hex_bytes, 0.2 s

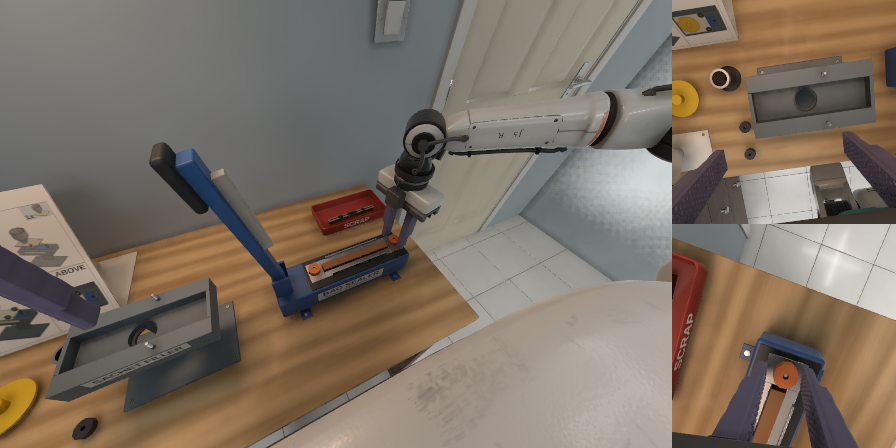R 143 424 353, 0 100 0, 57 0 -82, 38. L -338 246 66, 0 100 0, 91 0 41, 128. Base. Head -24 47. Camera 518, 0 73 68, 100 0 0

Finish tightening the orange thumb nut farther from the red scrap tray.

7FA7FC7E5800800800B48800800800800800800000800800800800800
